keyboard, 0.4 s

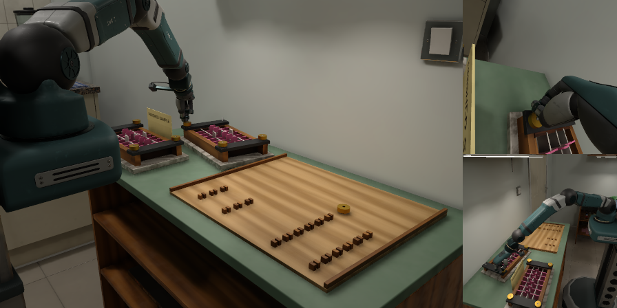R -160 357 1371, 2 100 4, 18 -5 98, 0, tips 29 57 113, 18 56 123, 7 45 62. Base. Camera 1254, 0 33 94, 100 1 0

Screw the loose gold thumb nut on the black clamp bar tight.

> d1 thumb -3 2 -1 index 1 -2 0 B 0 0 -0.1
